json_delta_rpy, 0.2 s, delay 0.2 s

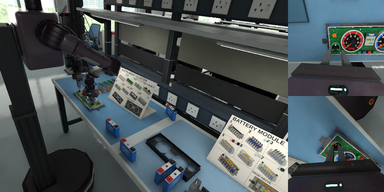R 330 23 56, 10 10 -99, -69 72 0, 12. L 335 291 85, 0 0 -100, -11 -99 0, 32. Base. Camera -147 -1049 764, 61 63 -48, 75 -66 9

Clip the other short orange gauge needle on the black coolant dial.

{"right": {"position": {"x": -0.4, "y": 0.3, "z": -2.5}, "rotation": {"roll": -0.2, "pitch": 0.0, "yaw": 0.0}, "grip": 0.20}}
